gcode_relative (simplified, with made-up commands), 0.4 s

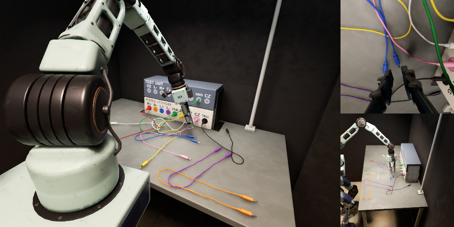R 588 -91 77, 4 -34 -94, 99 15 -1, 21. Base. Camera -157 -224 444, 88 28 -39, 31 -95 3

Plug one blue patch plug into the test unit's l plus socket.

G91 G1 X2.1 Y0.9 Z-41.4 A0.0 B0.0 C0.0 S17.6
